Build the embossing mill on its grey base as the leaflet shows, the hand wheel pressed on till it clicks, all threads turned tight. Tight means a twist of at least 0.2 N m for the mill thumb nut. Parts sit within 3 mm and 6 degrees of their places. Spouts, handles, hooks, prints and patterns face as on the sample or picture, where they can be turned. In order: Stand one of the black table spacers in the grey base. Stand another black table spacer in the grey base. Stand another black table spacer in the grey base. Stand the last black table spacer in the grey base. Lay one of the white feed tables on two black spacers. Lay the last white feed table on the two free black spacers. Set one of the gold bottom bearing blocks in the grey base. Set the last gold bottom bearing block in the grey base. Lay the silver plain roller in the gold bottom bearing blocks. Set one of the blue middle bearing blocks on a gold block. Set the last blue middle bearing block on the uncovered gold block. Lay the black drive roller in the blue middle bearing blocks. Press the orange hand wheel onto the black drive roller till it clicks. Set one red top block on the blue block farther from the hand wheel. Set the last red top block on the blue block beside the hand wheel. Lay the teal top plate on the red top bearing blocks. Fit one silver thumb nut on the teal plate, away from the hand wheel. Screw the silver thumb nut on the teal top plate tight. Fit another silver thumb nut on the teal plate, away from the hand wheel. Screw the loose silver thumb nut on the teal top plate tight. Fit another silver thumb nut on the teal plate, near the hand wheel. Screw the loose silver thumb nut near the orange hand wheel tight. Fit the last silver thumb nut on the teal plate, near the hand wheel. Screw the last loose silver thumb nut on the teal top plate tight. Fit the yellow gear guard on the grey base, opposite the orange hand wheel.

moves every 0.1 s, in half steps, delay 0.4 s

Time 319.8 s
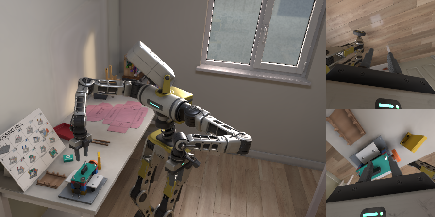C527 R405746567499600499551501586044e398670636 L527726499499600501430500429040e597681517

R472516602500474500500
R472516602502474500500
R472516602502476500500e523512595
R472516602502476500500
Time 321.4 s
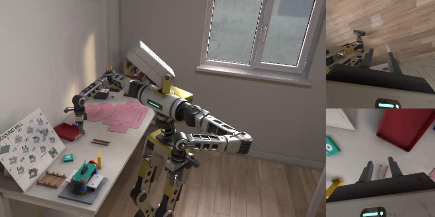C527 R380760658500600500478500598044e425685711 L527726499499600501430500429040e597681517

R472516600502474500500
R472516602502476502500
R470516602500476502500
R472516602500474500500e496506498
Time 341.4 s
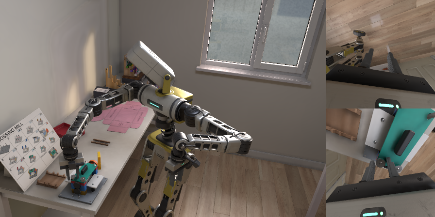C527 R403755532501600502584499555033e416689601 L527726499499600501430500429040e597681517

R500500500500392498500e502496498
R500500500500392500500
R500500500500392500500
R500502500500392498500
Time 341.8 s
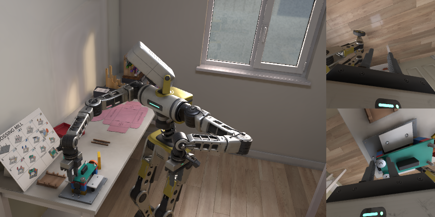C527 R403755532501600501516499599033e416689602 L527726499499600501430500429040e597681516

R500500500500392498500
R500500500500392498500e502494500
R500500500500392498500
R500498500500390498500
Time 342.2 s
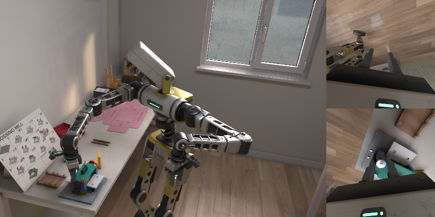C527 R403755532500600502438499579033e416689601 L527726499499600501430500429040e597681516

R500500500500390498500
R500500500498392498500
R500500500498392500500e496496502
R498500500500392500500
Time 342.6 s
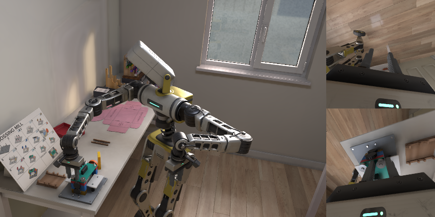C527 R403755532500600502400500508033e417689601 L527726499499600501430500429040e597680517

R500500500500392498500
R502502500500392498500
R500500500498392500500
R500500500498392498500e496494502
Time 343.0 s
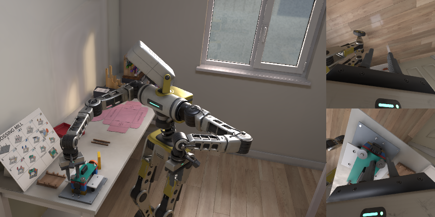C527 R403755532500600501427501432033e416689602 L527726499499600501430500429040e597680517

R500500500500392498500
R500498500500392500500
R500498500500392498500
R498502500500392498500
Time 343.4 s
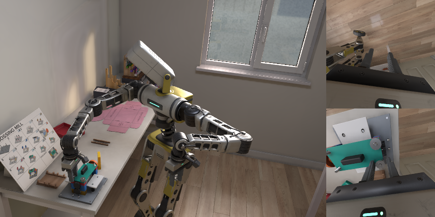C527 R403755532500600501501501400033e416689602 L527726499499600501430500429040e597681517

R500502498498398498500e502496500
R500500500498436500500
hold
hold
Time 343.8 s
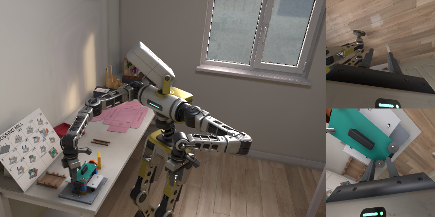C527 R403755532501600502574501433033e416690602 L527725499499600501430500429040e597681516

hold
R500498500500500500480
hold
R500500500
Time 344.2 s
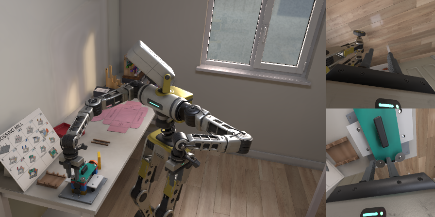C527 R403755532500600501594500465033e416689602 L527726499499600501430500429040e597680517

hold
R502500500500508500500
R502500500500546500500
R502500498500586500500
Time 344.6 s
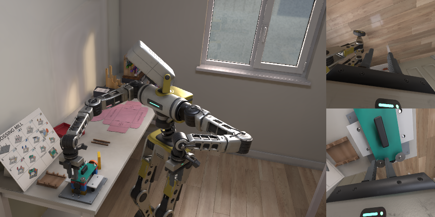C527 R403755532500600501594500465024e416689602 L527726499499600501430500429040e597680517

R502500498500604500500
R502500498500608500500e500500498
R502500498500608500500
R502500498500608500500
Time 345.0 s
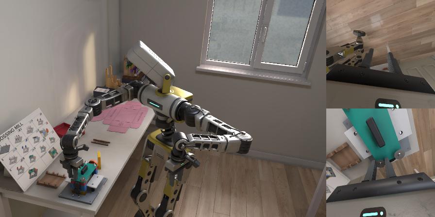C527 R403755532500600501577500436023e416689602 L527726499499600501430500429040e597680517

R502500498502608500500e502496496
R502500498502608500500
R502500496502608502500
R502500496502608502500
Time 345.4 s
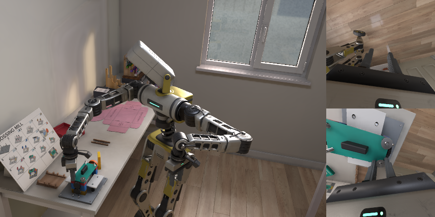C527 R403755533501600500505500400023e415690603 L527726499499600501430500429040e597680517

R502500496500608500500e502496498
R500500496500608500500
R500500496500608502500
R500500496500610502500
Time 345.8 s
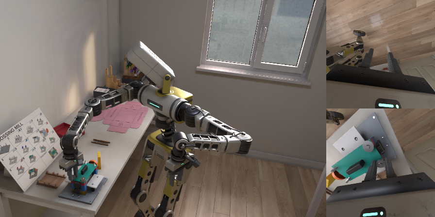C527 R403755533500600501430501429023e416690602 L527725499499600501430500429040e597681517

R500500496500610502500e502496498
R500500496500608502500
R500500496500608502500
R498500496500608502500e500500498
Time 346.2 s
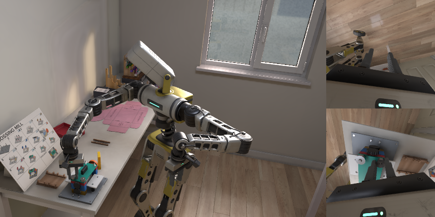C527 R403755533500600501400500493023e416689602 L527726499499600501430500429040e597681517

R498500496500608504500
R498500496500608504500
R498500496500608502500e502492496
R498500498500608502500
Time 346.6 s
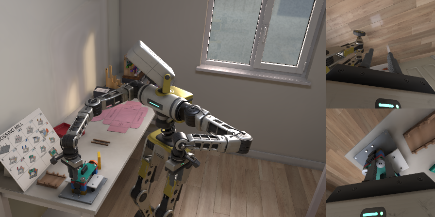C527 R403755533501600501435500576023e416689602 L527726499499600501430500429040e597681517

R498500498502608502500
R498500498502610502500
R498500498502610502500
R498500498502608502500e506496497
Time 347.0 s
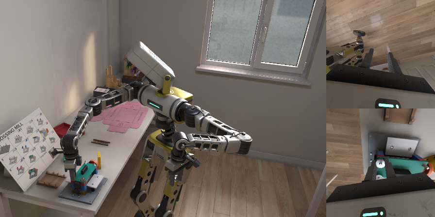C527 R403755533501600501511499599023e416689602 L527725499499600501430500429040e597681517

R500500498500608502500
R500500498500600502510
R500500498500562502500
R500502500500522500500
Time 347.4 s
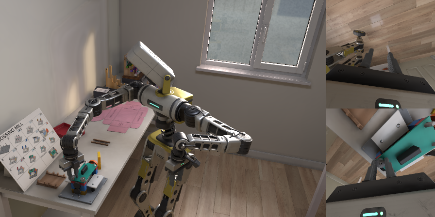C527 R403755532501600501575499566023e416689602 L527726499499600501430500429040e597681516

R500502502500504500500
R498500502500492500500
R498498500500454500500
R500500500500414500500e500494498
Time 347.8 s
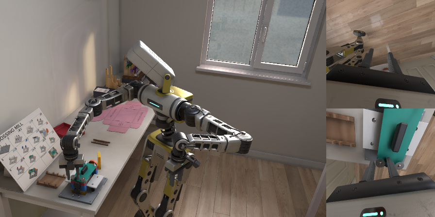C527 R403755532501600501599499514033e416689602 L527726499499600501430500429040e597680517

R500502500500394500500
R500500498500392500500
R500500500500392498500
R500500500500392498500
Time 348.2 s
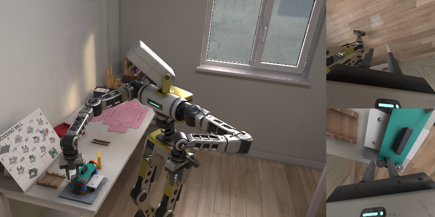C527 R403755532500600501589499546033e416689602 L527726499499600501430500429040e597680517

R498500500500392500500e498494500
R500500500500392500500
R500498500500392498500
R500500500500392498500
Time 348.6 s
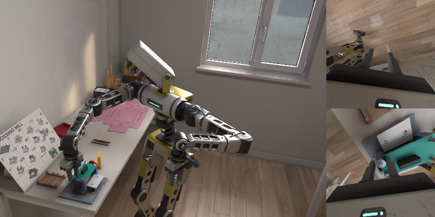C527 R403755532500600501526499596033e416689602 L527726499499600501430500429040e597680517

R500500500500392500500
R500500500500390500500e498496502
R500500500500390498500
R500500500500392498500
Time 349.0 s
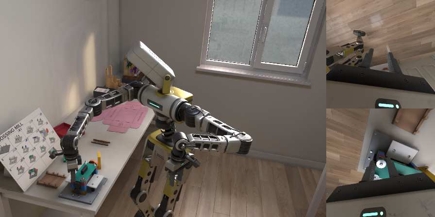C527 R403755532500600501456499590033e416689602 L527725499499600501430500429040e597681517

R500500500500392498500
R500500500500392500500e500498500
R500500500500392500500
R500500500500392500500
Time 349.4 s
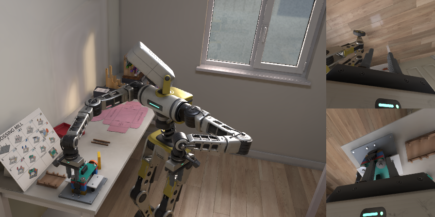C527 R403755532500600501402500518033e416689602 L527726499499600501430500429040e597681516

R500500500500392498500e502498500
R500500500500392498500
R500500500498392500500
R500502500498392500500
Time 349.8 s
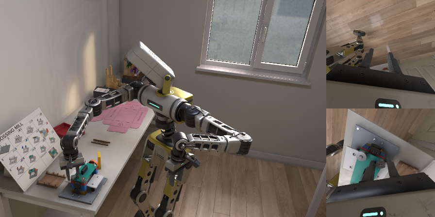C527 R403755532500600501420500440033e416690602 L527726499499600501430500429040e597681516

R500500500500392498500e502496498
R502500500500392498500
R500498498500392500500
R498500500500390500500
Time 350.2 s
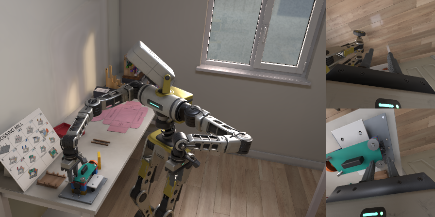C527 R403755532500600500490500401033e416690602 L527726499499600501430500429040e597681517

R500500500500390500500
R500500500500400500500e500496500
R500500502500438498500
R500500500
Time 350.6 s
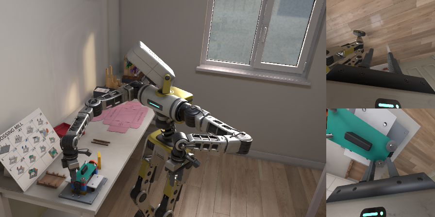C527 R403755532501600501567500426033e416690602 L527726499499600501430500429040e597681517

R500500500500498500500
hold
hold
R500500500500500500480
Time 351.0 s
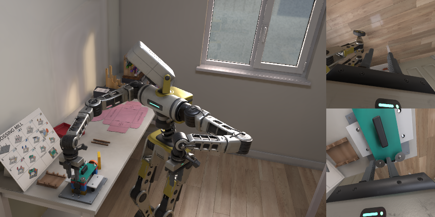C527 R403755532501600501594500465033e416689601 L527726499499600501430500429040e597681517

hold
hold
hold
R502500500500506500500
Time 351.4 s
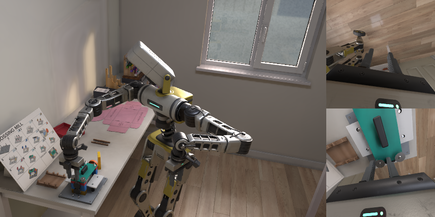C527 R403755532500600501594500465023e416689602 L527726499499600501430500429040e597681517

R502500500500542500500
R502500500500582500500
R502500500500600502500e498496498
R502500500502604502500
R502500498502604502500
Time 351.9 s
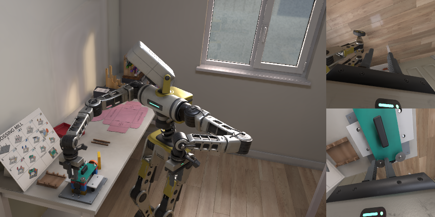C527 R403755532500600501593500464023e416689602 L527726499499600501430500429040e597681517

R502500498502602502500
R502500498502602502500
R502500498502604502500e504498496
R502500498502604502500
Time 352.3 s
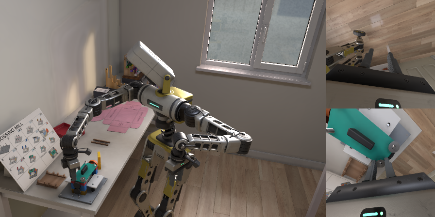C527 R403755532501600501549501413023e416689602 L527726499499600501430500429040e597681517

R502500496502604502500
R502500496502604500500e504496496
R502500496500602500500
R502500496500602502500
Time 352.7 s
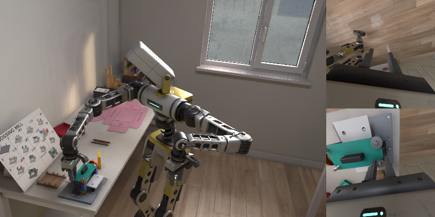C527 R403755533500600501473501404023e416690602 L527725499499600501430500429040e597681517

R502502496500604502500
R500502496500604502500e503498494
R501502494500604502500
R501502494500604502500
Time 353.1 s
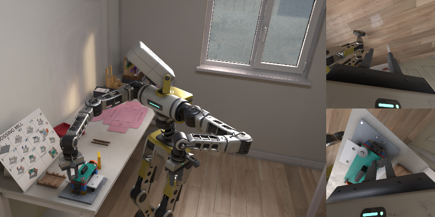C527 R403755533501600502409501459023e416689602 L527726499499600501430500429040e597681517

R500502496500604502500
R500502496500602502500e500496498
R498500496500602502500
R498502496502604502500
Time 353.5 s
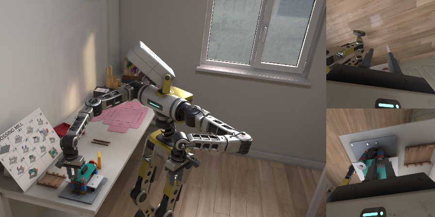C527 R403755533501600502406500535023e416689602 L527725499499600501430500429040e597681517

R498500496502602502500
R498500496502588502500
R498500498502574502500
R498500498502568502500e502494498
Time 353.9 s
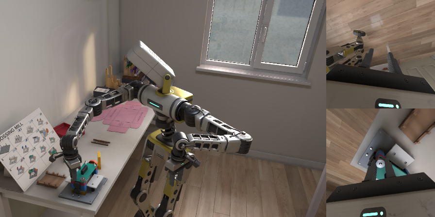C527 R403756533502600501457500591023e416689602 L527726499499600501430500429040e597680517

R498500498502566502500
R498500498502566502500
R498500498502568502500
R498500498502568502500
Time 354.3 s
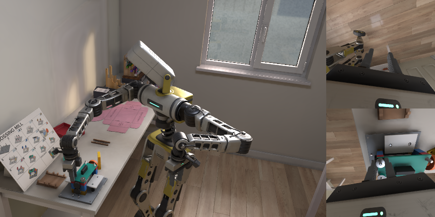C527 R403756533502600501519499598023e416689602 L527726499499600501430500429040e597680517

R498500498500566502500
R500500500500476500500
R500500500500450498500
hold
